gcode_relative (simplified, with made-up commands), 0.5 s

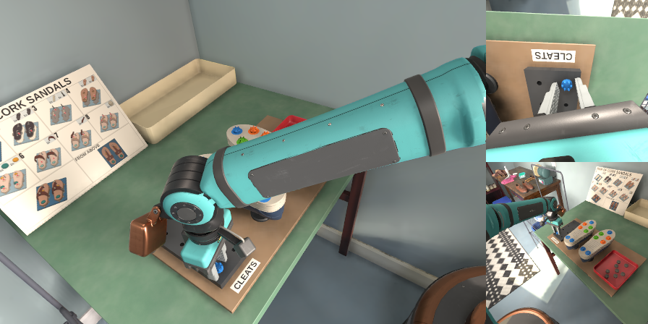R 593 469 42, 0 0 -100, -45 89 0, 32. Camera 280 603 610, 59 -44 -67, -67 -74 -10

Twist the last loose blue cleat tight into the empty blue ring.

G91 G1 X0.2 Y0.1 Z14.3 A-0.1 B0.1 C0.7 S0.0
